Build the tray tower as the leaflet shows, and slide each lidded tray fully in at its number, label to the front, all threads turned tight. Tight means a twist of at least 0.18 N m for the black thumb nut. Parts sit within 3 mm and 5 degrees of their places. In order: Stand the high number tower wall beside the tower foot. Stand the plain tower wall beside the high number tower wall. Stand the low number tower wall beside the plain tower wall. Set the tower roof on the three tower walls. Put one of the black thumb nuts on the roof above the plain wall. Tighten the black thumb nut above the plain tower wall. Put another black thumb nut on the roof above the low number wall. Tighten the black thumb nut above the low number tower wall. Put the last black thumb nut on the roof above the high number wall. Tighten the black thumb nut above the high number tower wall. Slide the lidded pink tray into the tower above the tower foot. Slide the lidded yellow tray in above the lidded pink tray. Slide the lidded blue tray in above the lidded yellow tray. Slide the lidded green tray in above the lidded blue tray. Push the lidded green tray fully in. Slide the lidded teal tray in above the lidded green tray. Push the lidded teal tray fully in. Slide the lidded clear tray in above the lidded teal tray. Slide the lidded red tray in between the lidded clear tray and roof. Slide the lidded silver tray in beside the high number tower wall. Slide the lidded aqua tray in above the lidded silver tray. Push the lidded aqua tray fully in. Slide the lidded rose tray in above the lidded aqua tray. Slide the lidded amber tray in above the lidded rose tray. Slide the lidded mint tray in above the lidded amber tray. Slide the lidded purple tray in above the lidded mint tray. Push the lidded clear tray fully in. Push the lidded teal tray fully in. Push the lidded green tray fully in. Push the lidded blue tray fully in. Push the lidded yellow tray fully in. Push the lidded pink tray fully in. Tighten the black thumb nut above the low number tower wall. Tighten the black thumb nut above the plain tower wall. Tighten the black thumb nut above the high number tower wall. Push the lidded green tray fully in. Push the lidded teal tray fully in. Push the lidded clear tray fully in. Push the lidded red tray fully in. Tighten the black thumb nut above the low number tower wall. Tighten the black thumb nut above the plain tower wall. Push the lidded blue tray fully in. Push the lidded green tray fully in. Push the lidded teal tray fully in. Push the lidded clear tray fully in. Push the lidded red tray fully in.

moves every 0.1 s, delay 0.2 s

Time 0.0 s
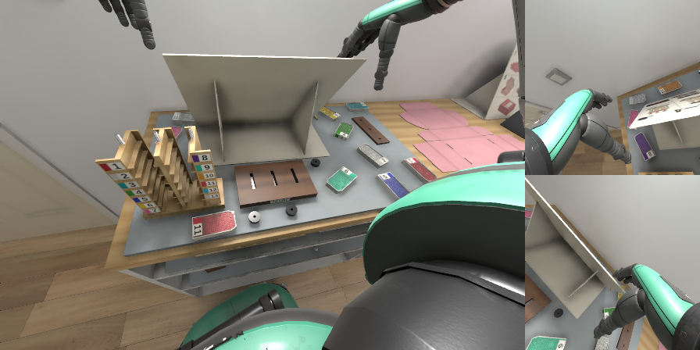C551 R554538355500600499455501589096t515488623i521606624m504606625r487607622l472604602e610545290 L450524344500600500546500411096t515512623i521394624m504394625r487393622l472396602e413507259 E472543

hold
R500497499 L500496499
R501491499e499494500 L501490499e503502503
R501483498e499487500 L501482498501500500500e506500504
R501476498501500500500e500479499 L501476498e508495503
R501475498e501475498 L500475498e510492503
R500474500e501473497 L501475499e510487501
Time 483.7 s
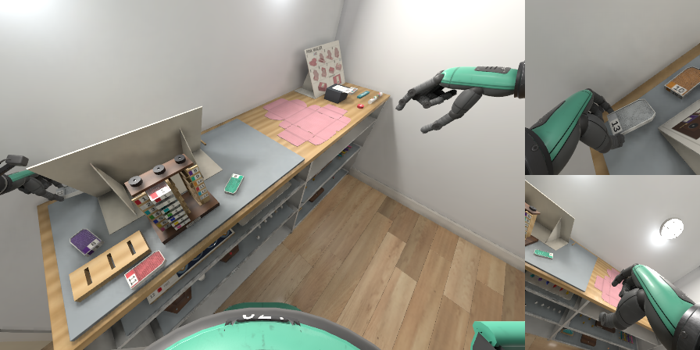C548 R585553343478594526440466572038t515510624i515583625m507544574r490541566l478539560e627533234 L326618340517598512557500418028t515483624i514426625m506455563r490459557l478459552e372541248 E500545

L511449489
L511447489
L511447489
L512447489
L514448489e500498483
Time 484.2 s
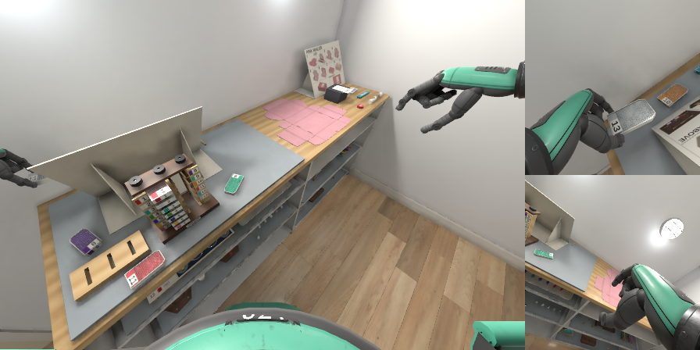C548 R585553343478594526440466572038t515510624i515583625m507544574r490541566l478539560e627533234 L331592335517598513558501418028t515483624i514426625m506455563r490458556l478459551e370535233 E500545

L517449489e501501485
L521451489
L527454489499499500500
L532457489499496499500
L537462489500494499500
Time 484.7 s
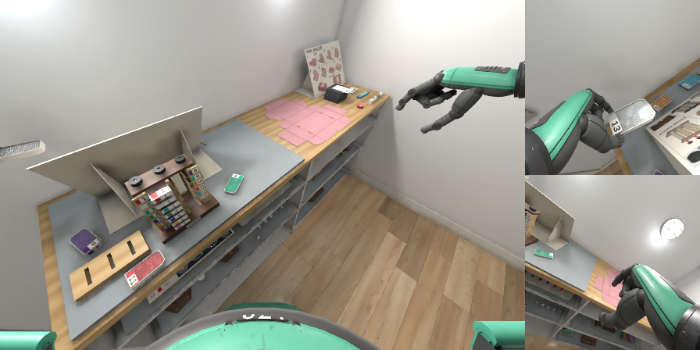C548 R585553343478594526440466572038t515510624i515583625m507544574r490541566l478539560e627533234 L340565329517598513558501419028t515483624i514426625m506455563r490458556l478459551e370533223 E500545

L542467490500493499500
L547474490500492498500t500479496r500499499
L549479490500491498500
L552484491500491498500
L554489493499491498500e498500511
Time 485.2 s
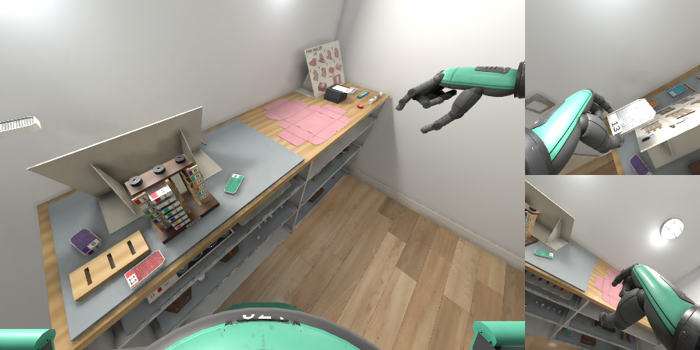C548 R585553343478594526440466572038t515510624i515583625m507544574r490541566l478539560e627533234 L362548323516598516569501427028t514483624i514426625m506455563r490458556l478459551e371532218 E500545

L555495494499491498500e497501516
L556499494500491498500e497501519
L556504495500491498500
L555508496499492499500
L550510497499493499500
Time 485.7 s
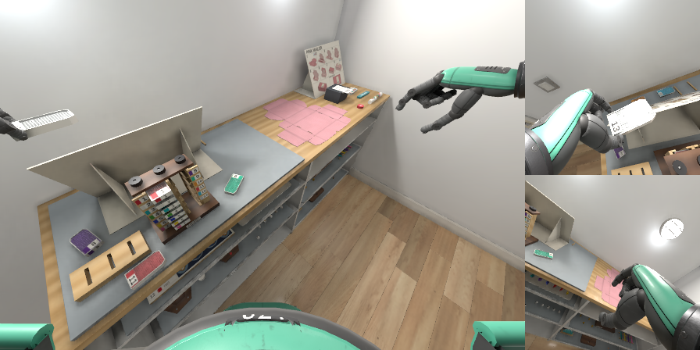C548 R585553343478594526440466572038t515510624i515583625m507544574r490541566l478539560e627533234 L390543319514597520581500441028t513483624i514426625m506455563r490457556l478459551e370532223 E500545

L542510498500493498500
L530509499499495498500
L519506500499497499500
L509503500
hold
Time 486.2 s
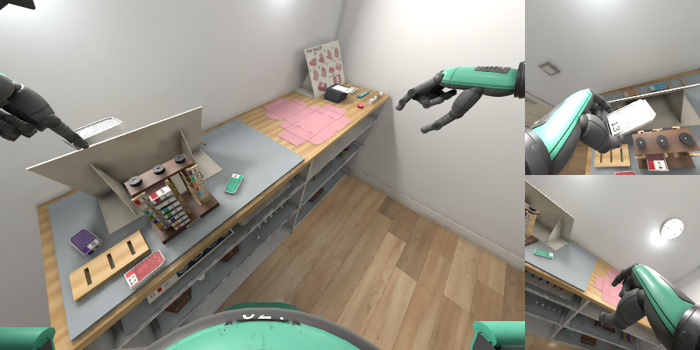C548 R585553343478594526440466572038t515510624i515583625m507544574r490541566l478539560e627533234 L412548318513597521588499452028t513483624i514426625m506455563r490457556l478459551e370531240 E500545

hold
L500500500
hold
B501496504
B502489512
B504480522
B506472530
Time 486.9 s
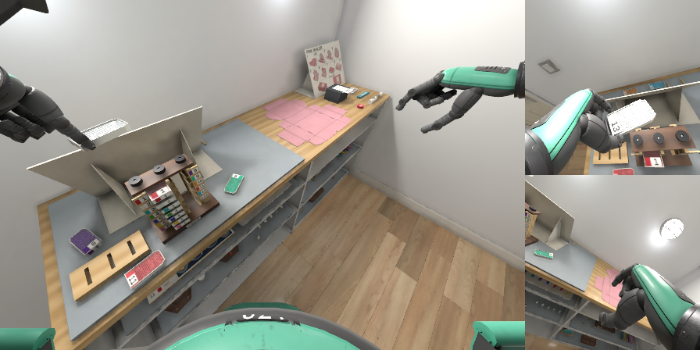C548 R585553343478594526440466572038t515510624i515583625m507544574r490541566l478539560e627533234 L413549318513597521588498452028t513483624i514426625m506455563r490457556l478459551e371531241 E500545

B507465538
B509459545
Lt503479496 B511453552
B512448557
B513444562
